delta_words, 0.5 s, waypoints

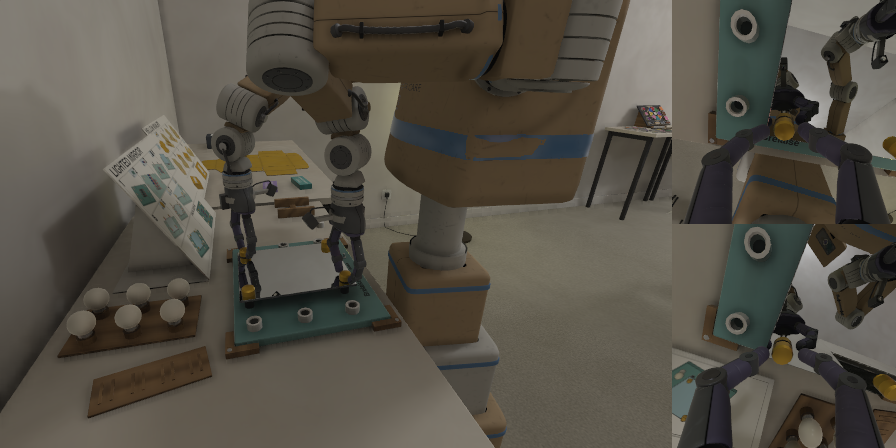R -202 360 701, 0 100 0, 57 0 -82, 31, tips 0 -24 146, 0 23 147. L 22 359 603, 0 100 0, -51 0 86, 30, tips 0 23 146, 0 -23 147. Base. Camera 425, 0 39 92, 100 -1 0

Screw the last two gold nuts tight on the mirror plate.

R right 0 ccw 64 open 1t500500500i500500500 L down 1 ccw 64t500500500i500500500 B500500500
